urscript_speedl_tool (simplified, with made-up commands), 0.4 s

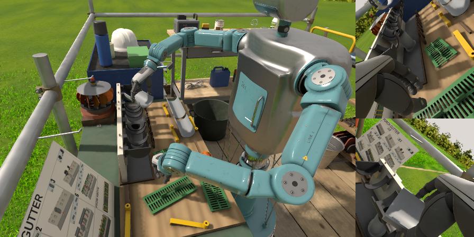R -148 462 825, -2 97 -23, -73 -17 -66, 45, tips 14 6 124, 16 88 125, 6 45 63. L -32 600 497, 0 100 2, 56 1 -83, 16, tips 15 -31 124, 24 -63 125, 6 -62 125. Base. Camera 1456, 2 57 82, 100 -4 0

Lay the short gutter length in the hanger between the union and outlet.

right: speedl(in_tool([-0.065, 0.042, 0.023, -0.10, -0.12, 0.70]), a=5)
right: rq_move(175)
right: set_thumb([0.000, 0.000, 0.000])
right: set_index([0.000, 0.000, 0.000])
right: set_middle([0.000, 0.000, 0.000])
left: speedl(in_tool([0.000, 0.000, 0.000, 0.00, 0.00, 0.00]), a=5)
left: rq_move(212)
left: set_thumb([0.000, 0.000, 0.000])
left: set_index([0.000, 0.000, 0.000])
left: set_middle([0.000, 0.000, 0.000])
set_base([0.000, 0.000, 0.000])
